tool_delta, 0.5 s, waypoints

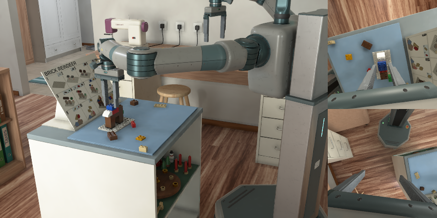R 269 355 1971, 0 100 0, -72 0 -70, 128. L -244 561 1518, 0 100 0, -87 0 50, 44. Camera 685, -1 36 93, 100 2 0

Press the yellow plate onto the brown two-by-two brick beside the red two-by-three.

R500500500500500500500 L516437452500500500490
